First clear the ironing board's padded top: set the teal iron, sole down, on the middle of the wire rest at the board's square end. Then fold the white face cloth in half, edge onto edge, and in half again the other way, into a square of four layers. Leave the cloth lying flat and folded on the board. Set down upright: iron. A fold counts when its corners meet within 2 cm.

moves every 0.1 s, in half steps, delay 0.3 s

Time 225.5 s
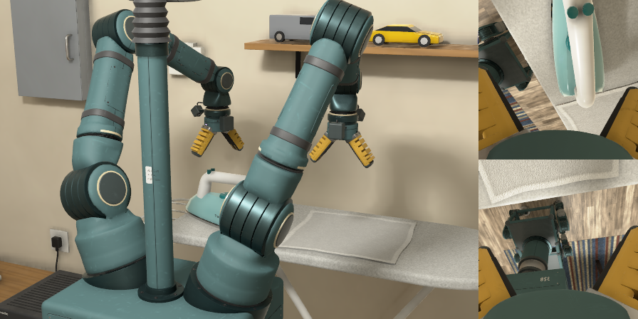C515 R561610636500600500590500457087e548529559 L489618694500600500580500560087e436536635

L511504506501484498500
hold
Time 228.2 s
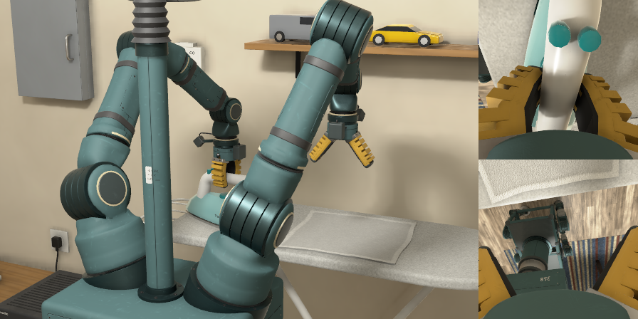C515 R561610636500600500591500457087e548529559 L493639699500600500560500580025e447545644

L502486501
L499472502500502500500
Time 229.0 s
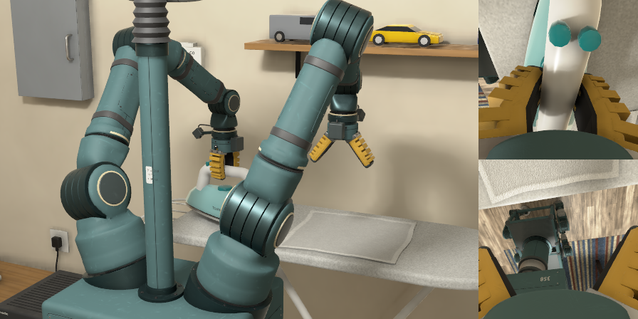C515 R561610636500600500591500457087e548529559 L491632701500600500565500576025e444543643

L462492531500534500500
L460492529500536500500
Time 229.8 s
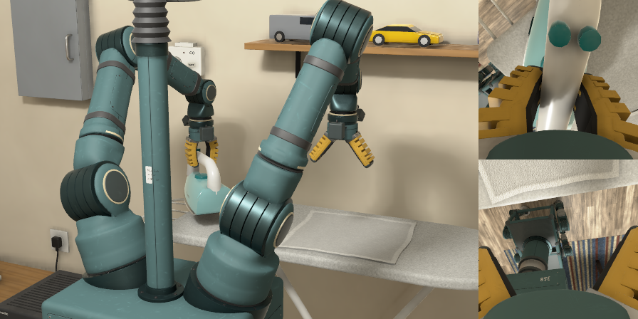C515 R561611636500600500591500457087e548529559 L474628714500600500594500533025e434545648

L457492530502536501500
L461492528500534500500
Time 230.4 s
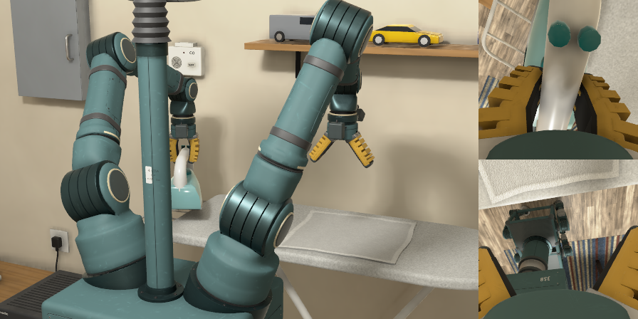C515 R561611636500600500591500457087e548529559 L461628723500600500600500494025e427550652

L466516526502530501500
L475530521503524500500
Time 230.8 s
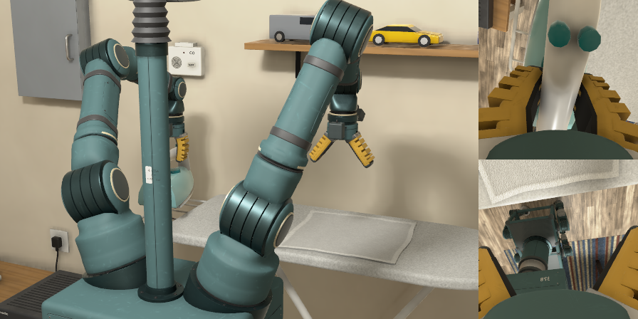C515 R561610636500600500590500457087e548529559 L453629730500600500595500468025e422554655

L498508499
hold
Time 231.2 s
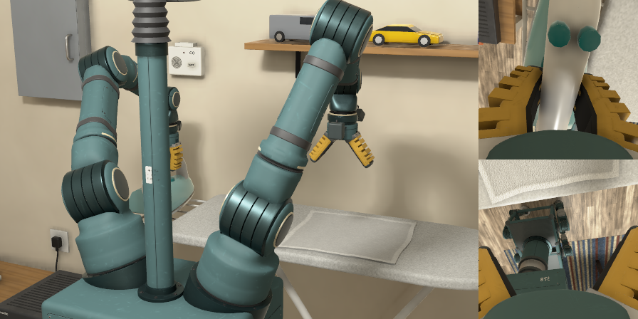C515 R561611636500600500591500457087e548529559 L449637733500600500590500457025e421558658

L500492497500502500500
hold
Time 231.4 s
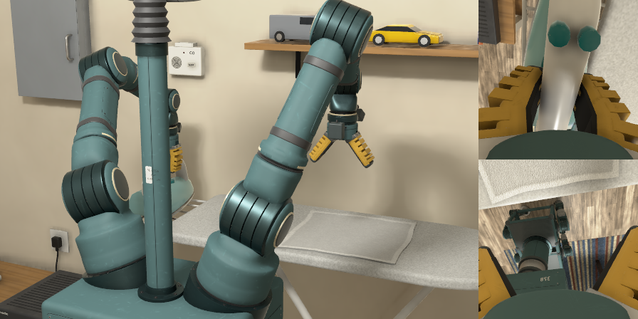C515 R561611636500600500591500457087e548529559 L449638733500600500591500458025e421558659

L501496498
L501500498
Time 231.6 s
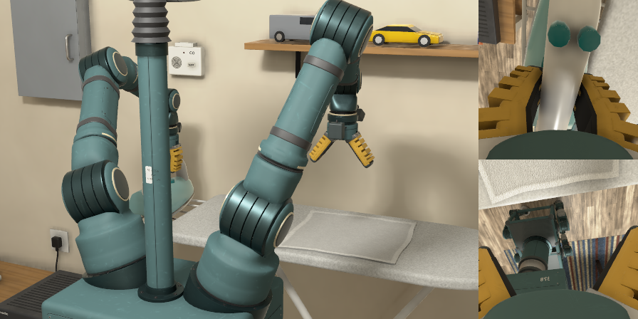C515 R561611636500600500591500457087e548529559 L449637733500600500591500458025e421558659

L500510500
L498514499
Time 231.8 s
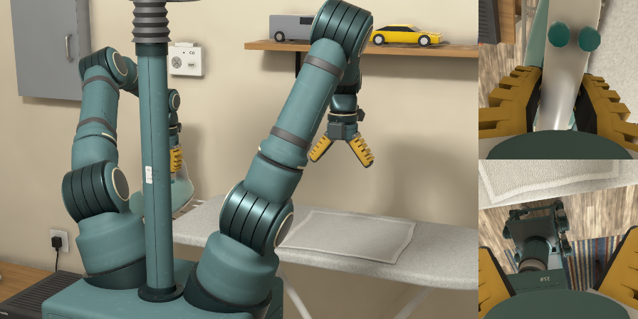C515 R561611636500600500591500457087e548529559 L449638733500600500590500457025e421558659

L500516497
L501512498
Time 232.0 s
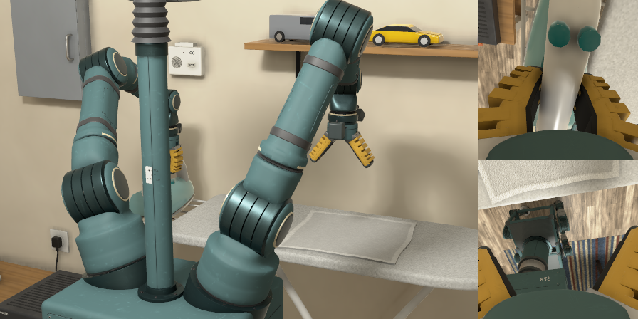C515 R561611636500600500591500457087e548529559 L449638733500600500590500457025e421559659

L501504498
hold
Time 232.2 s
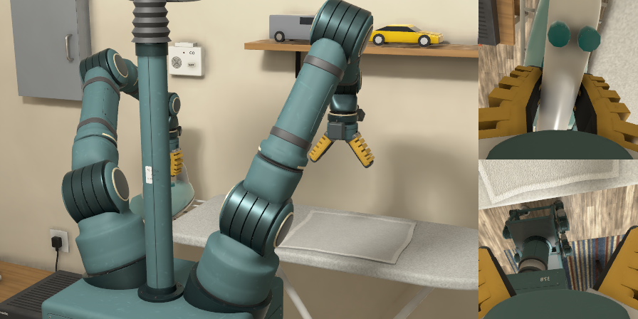C515 R561611636500600500591500457087e548529559 L449641733500600500590500457025e421560660

L500496497
hold
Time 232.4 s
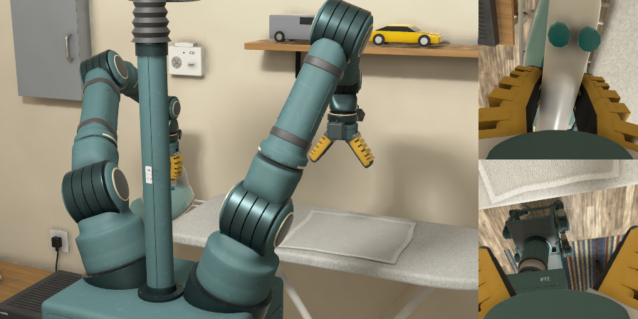C515 R561611636500600500591500457087e548529559 L449643733500600500590500457025e421561660

hold
R500500497500500500460 L498502499500500500533
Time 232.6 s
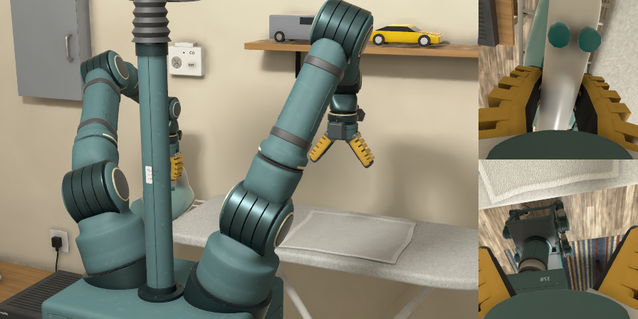C515 R561611636500600500590500457087e548529559 L449643733500600500590500457025e421561660

R500500497500500500460
R500500500500500500460 L498502499
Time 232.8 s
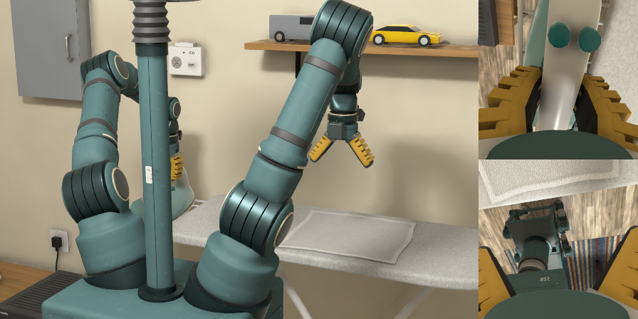C515 R561611636500600500590500457087e548529559 L449643733500600500590500457025e421561660

hold
hold
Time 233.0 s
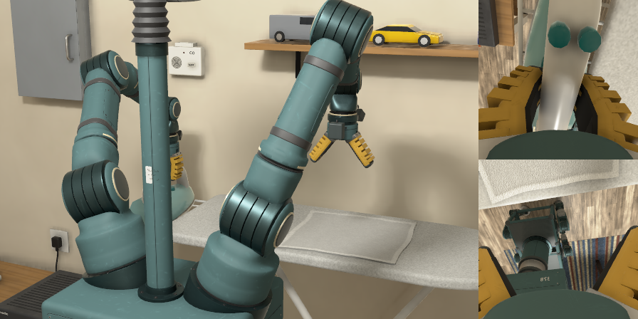C515 R561611636500600500591500457087e548529559 L449643733500600500590500457025e421561660

R500498500500500500461
hold
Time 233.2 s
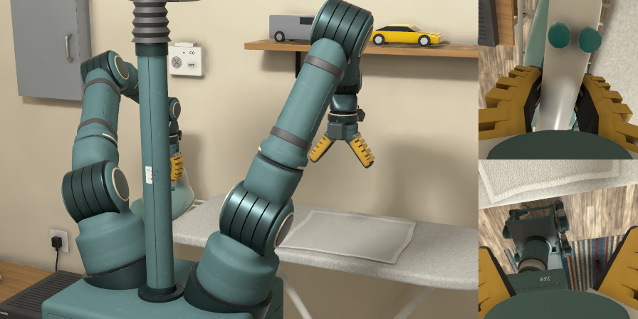C515 R561611636500600500590500457087e548529559 L449644733500600500590500457036e421561660

hold
R500500500 L501492498
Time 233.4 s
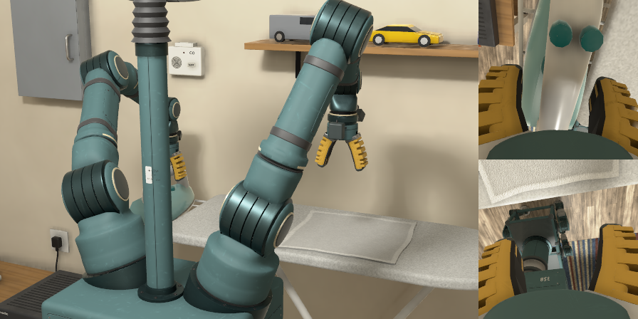C515 R561611636500600500591500457053e548529559 L449644733500600500590500457059e421561660

L501478498
R501504498500502500500 L501452498
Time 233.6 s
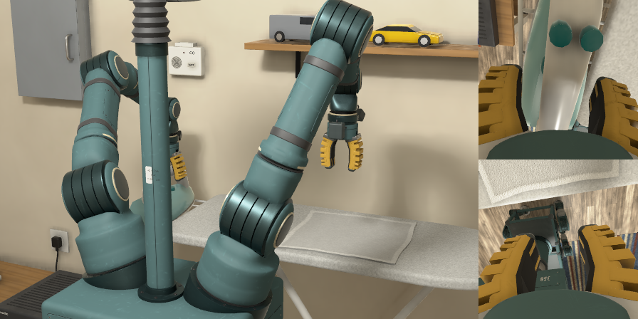C515 R561610636500600500590500457038e548529559 L449644733500600500590500457059e421561660

R504508498500508500500 L501424498
R511516496500516500500 L516414484500510500500
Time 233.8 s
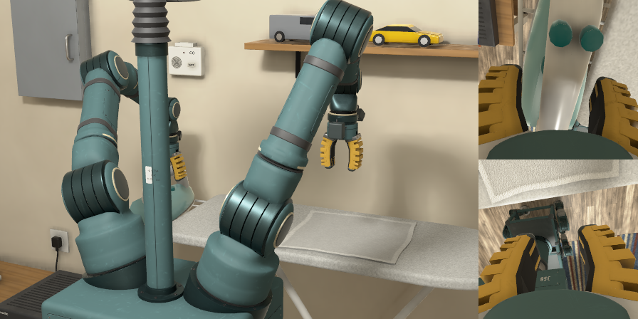C515 R561610636500600500591500457038e548529559 L449643733500600500590500457059e421561660

R519526492500526500500 L539426459500526500500
R525536489500536500500 L566448433500540500500
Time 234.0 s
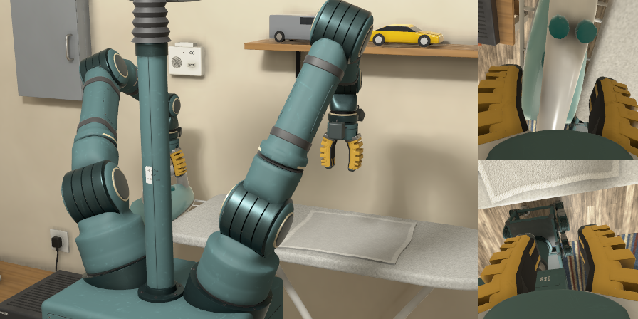C515 R561611636500600500590500457038e548529559 L449639732500600500590500457059e421559659

R527542489500544500500 L583474415500548500500
R527544489500546500500 L588492409499554502500
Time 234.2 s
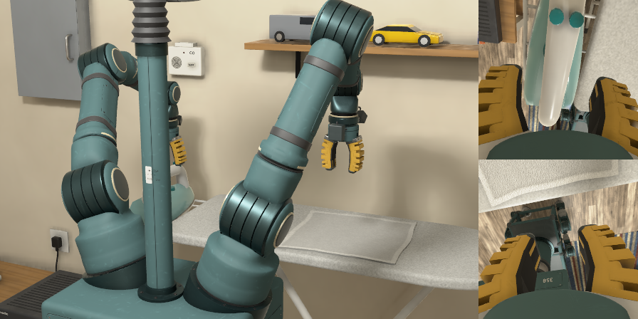C515 R562612636500600500588500453038e548529560 L450630731500600500589500455059e421555656

R527546489500546500500 L588500406497556500500
R530546489500546500500 L589506405498554499500
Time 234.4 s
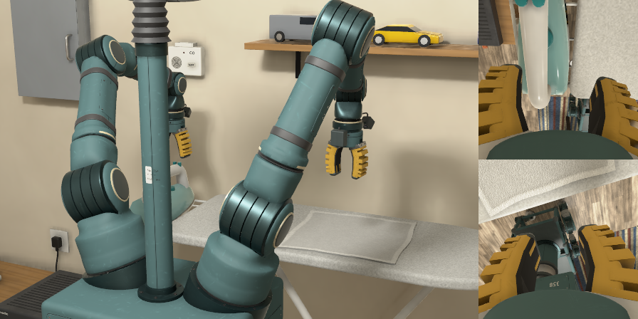C515 R565616635500600500581500442038e549530561 L456624725500600501582500443059e422550652

R527544489500546500500 L588512406500552500500
R527546489501546498500 L589522408500550500500
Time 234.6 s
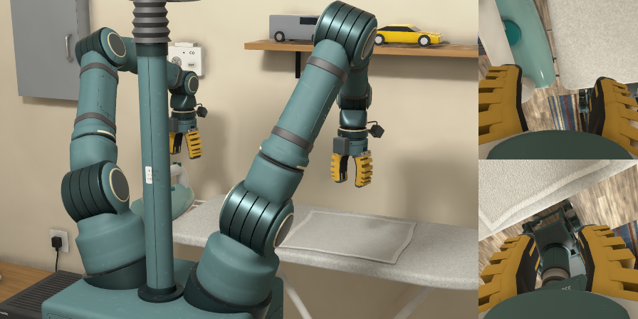C515 R568620634500600500571500429038e550531562 L466623716500600501570501428059e423546648

R529546490501544498500 L587530411498548499500
R529546490500546500500 L585540412498546499500e533508507
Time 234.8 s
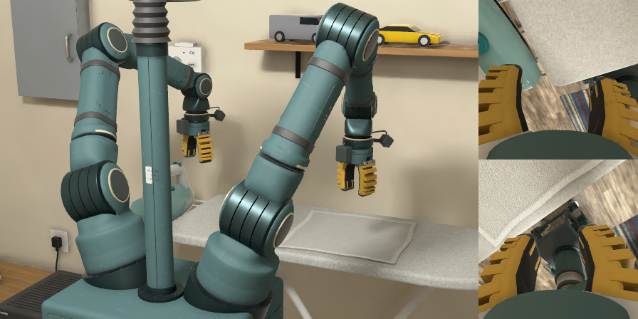C515 R571625633500600500558500418038e552532564 L475623706500600500554500416059e424543645

R529544490500546500500 L582548412500544500500
R530544489500546500500 L581556414500542500500
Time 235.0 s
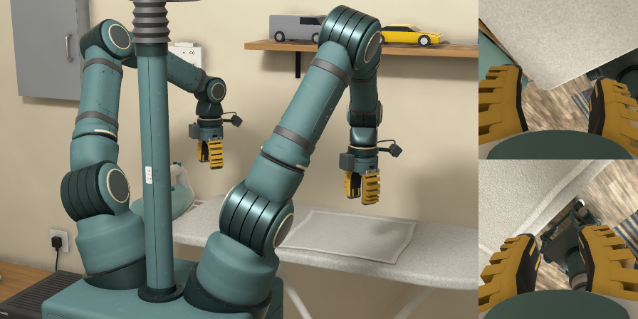C515 R574630631500600500543500410038e553533565 L484625696500600501538501407059e427542644

R530544489500546500500 L581556414500542500500
R530546489500546500500 L580558416498540499500
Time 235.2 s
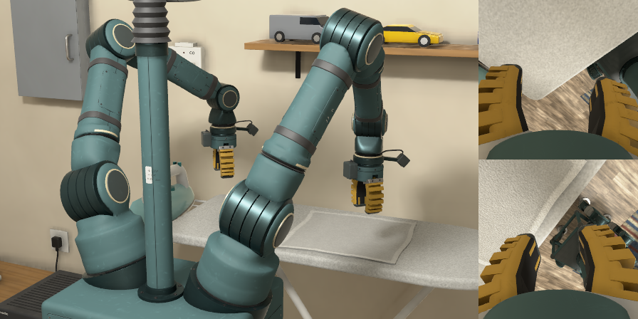C515 R577635630500600500528500404038e554534568 L493629687500600500521500402059e431542644

R527546489500546500500 L581558417498540499500
R527544489500544500500 L577558419500540500500
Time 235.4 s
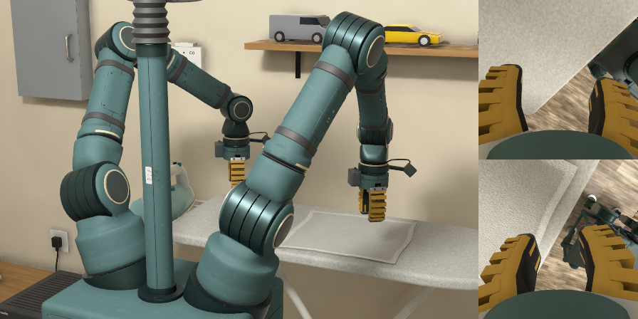C515 R580639629500600500512500401038e556536570 L502635678500600501506501400059e436544646

R526540490501540498500 L572554425500538500500
R520532491501532498500 L557542441500528500500
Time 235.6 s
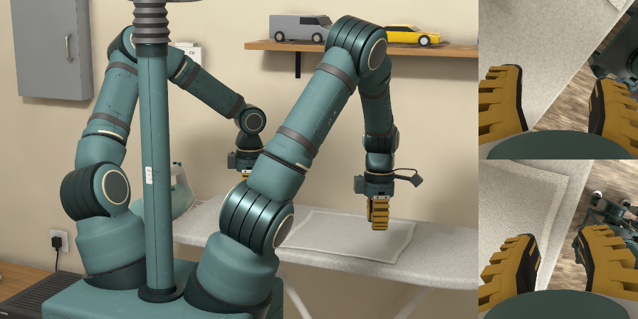C515 R583644628500600500495500400038e557538572 L510641669500600500492500400059e443546647

R512522495500522500500 L540528458498520499500
R507510498500512500500 L522514477
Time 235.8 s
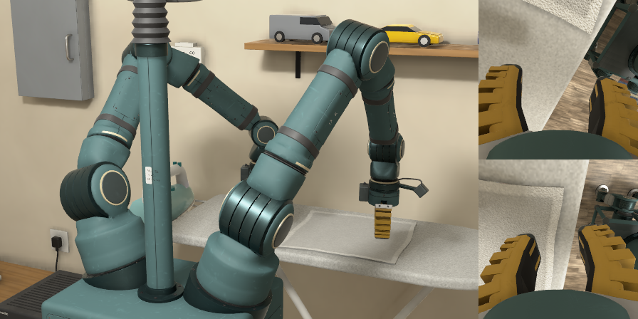C515 R586649627499600500479500402038e559540575 L519647661500600500477500403059e451550648

L508506491500504500500
hold
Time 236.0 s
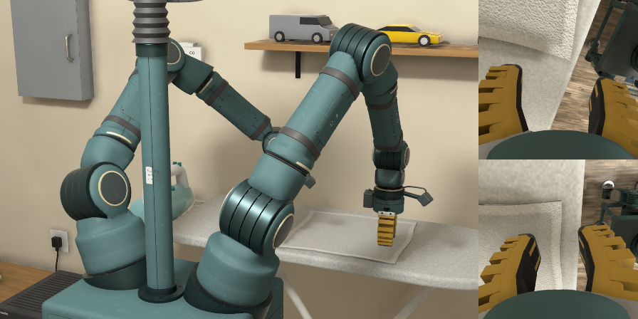C515 R588653626500600500467500406038e560541577 L525652654499600500466500406059e458553648

hold
hold
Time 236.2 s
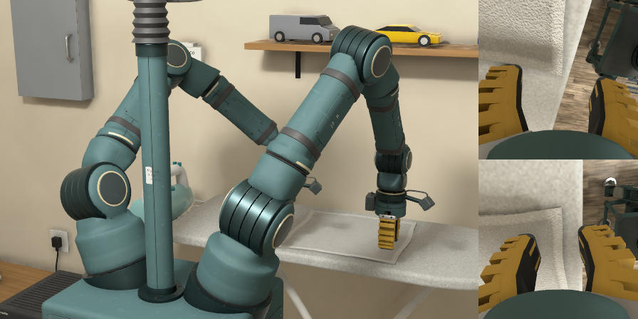C515 R589654626500600500462500407038e560542578 L528654651500600500462500407059e461554648

hold
R500510500 L500510500500500500477
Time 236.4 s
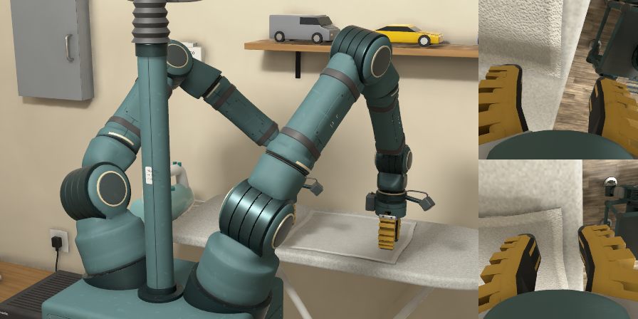C515 R589654626500600500462500408038e560542578 L528654651500600500462500408059e461554648

R498522499500502500500 L500520500
R497536500 L500534503
R497540500 L500542503500502500500
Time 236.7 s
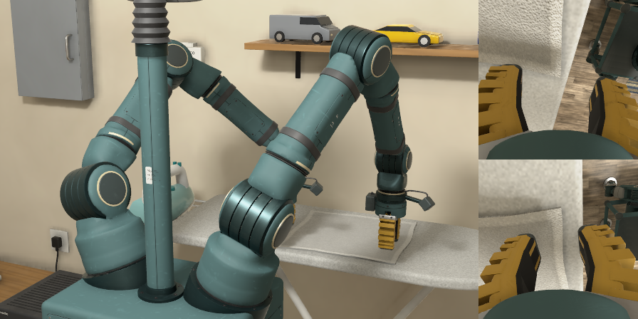C515 R589654626500600500462500407038e560542578 L528654651500600500462500408059e461554648

R500538500 L500538500
R501528498 L500528500
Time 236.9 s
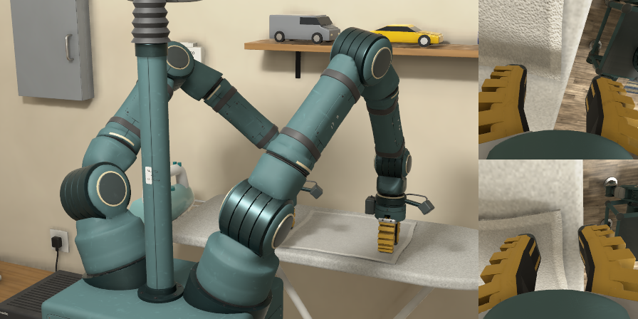C515 R589657626500600500461500408038e561543579 L528657651500600500462500408044e462555648

R500522500 L500520500
R498516499 L499518502
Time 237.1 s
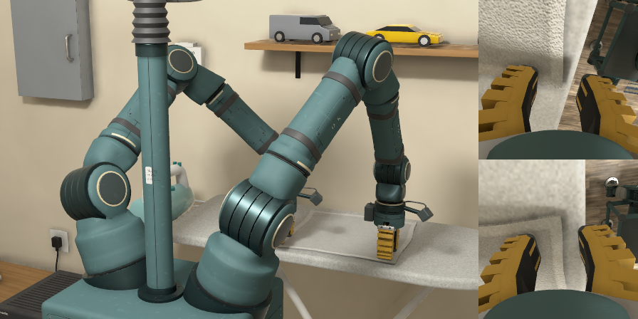C515 R588661626500600500461500408038e562545581 L528661651499600500461500408038e463557649

R499510502 L500512500
hold
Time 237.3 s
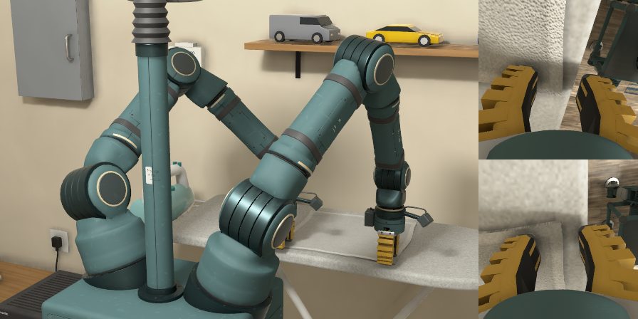C515 R589664626500600500461500408038e563546583 L528664651500600500461500408038e465559650

hold
R498504499499500502462 L500504500498500499461
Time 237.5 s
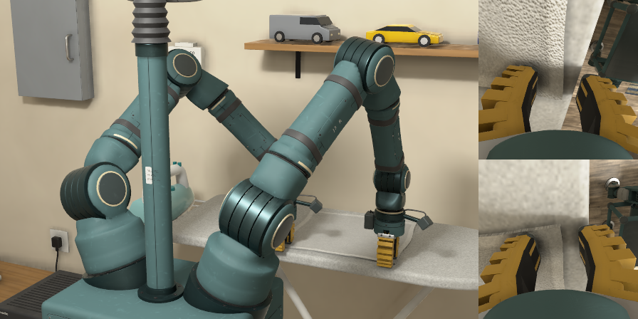C515 R589665626500600500461500408038e563547584 L528665652500600500461500408038e466560650

hold
hold
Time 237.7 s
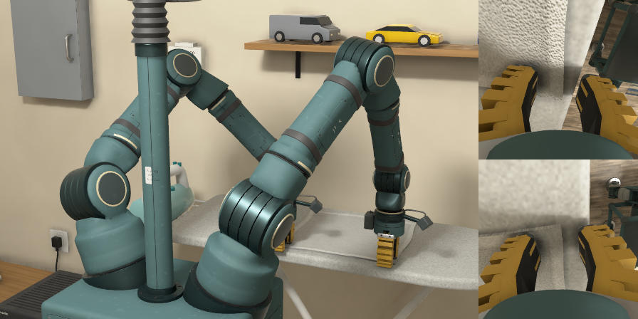C515 R589665626500600501461501408038e563547584 L528665651500600501461501408038e466560650

L498504499499500502500
hold
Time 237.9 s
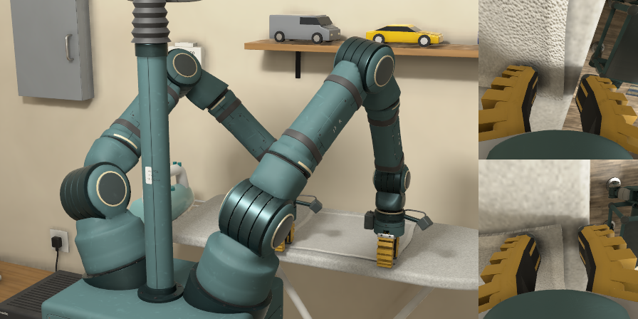C515 R589665626500600501461501408038e563547584 L528665652501600501461501408038e466560650

R500504497497500500500
hold
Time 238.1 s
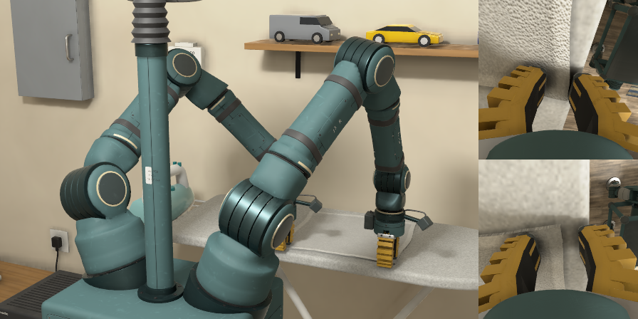C515 R589665626500600501461501408034e563547584 L528665652501600501461501408012e465559650

R500504500
R500498503 L500500503
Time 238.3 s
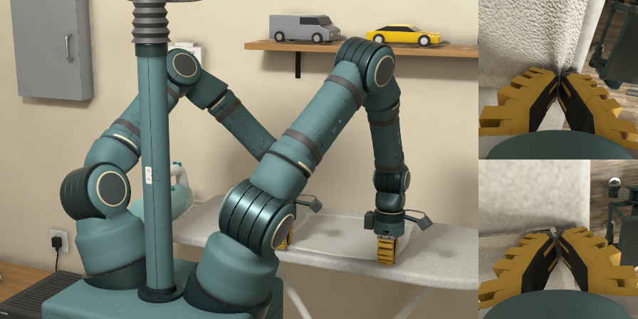C515 R589665626500600501461501408002e563547584 L528665651501600500461501408001e465559650

R504488508 L504490508
R509470520 L508470519e486496504
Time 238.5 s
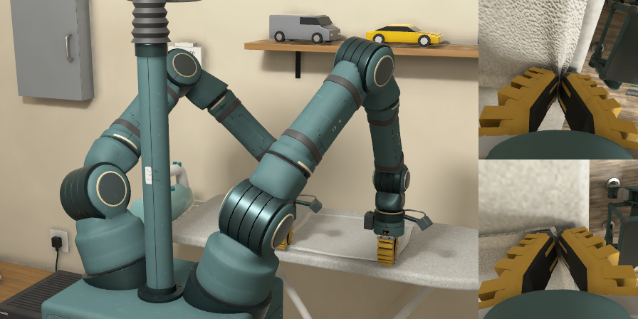C515 R589665626500600500461500408002e563547584 L528665651501600500461500408001e465560650

R515446533 L513446531503500500500e479488503
R518426544 L515428541504500498500
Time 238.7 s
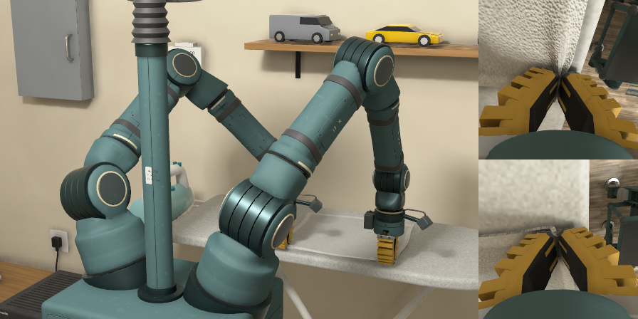C515 R589665626500600500461500408002e563547584 L528665652500600500461500408001e465560650

R522418549 L520420548504500498500
R523420557 L524420553504500498500
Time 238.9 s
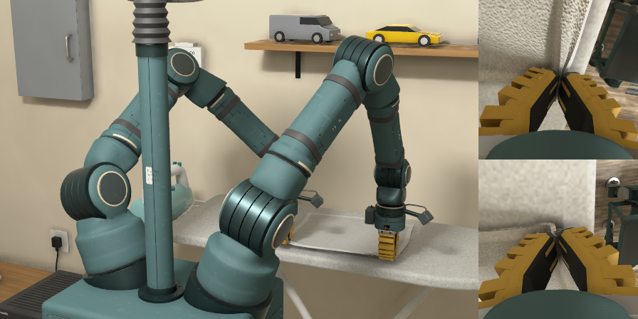C515 R590661629500600500461500408002e563547584 L529661654500600500461500408001e464559650

R526428566e499504507 L527428561507500498500
R531440575500498500500 L531440572508498496500
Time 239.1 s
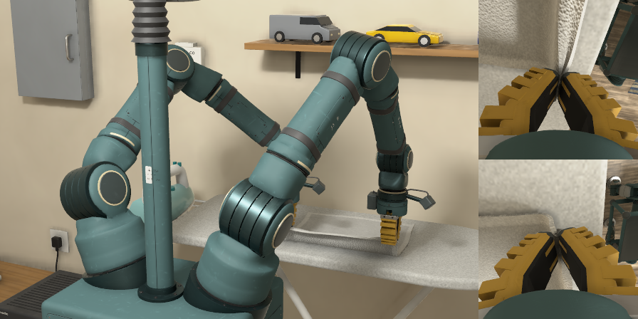C515 R592653633500600500461500408002e561545582 L531653659501600502461502408001e462557650

R536460582 L536460582508498496500
R536490589 L537488587508500496500
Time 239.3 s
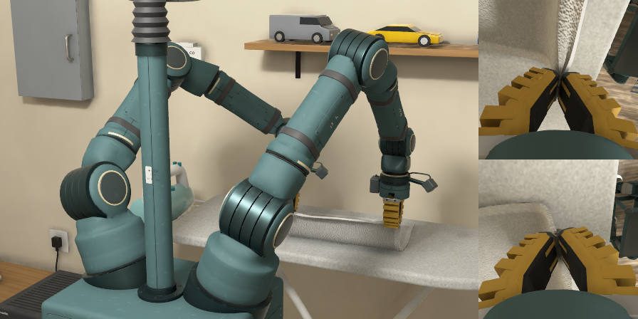C515 R594645639500600500461500408002e560544582 L533645664502600503461504408001e460556650

R534526588 L535524583508500496500
R533550576 L531548575508500496500
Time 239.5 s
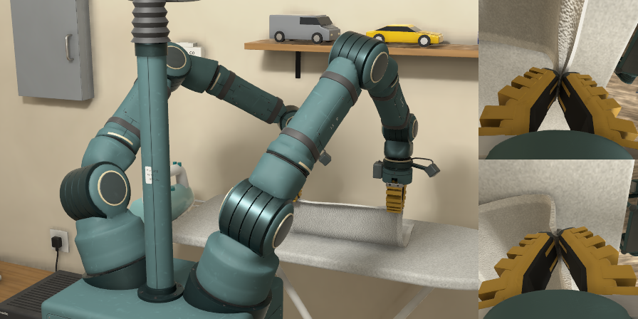C515 R597639647500600500462500408002e560545584 L537639672503600506462507408001e460556650

R529558568 L529558568508500496500
R524550553 L521552553507500498500
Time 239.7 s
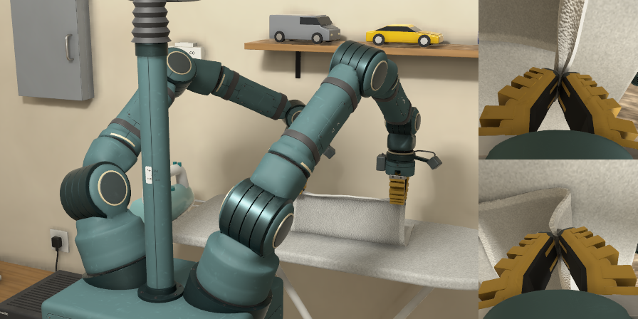C515 R601638657500600500462500408002e562550590 L540639681504600509462510408001e463559651

R513534534 L513534534
R507518516 L507518516504500498500
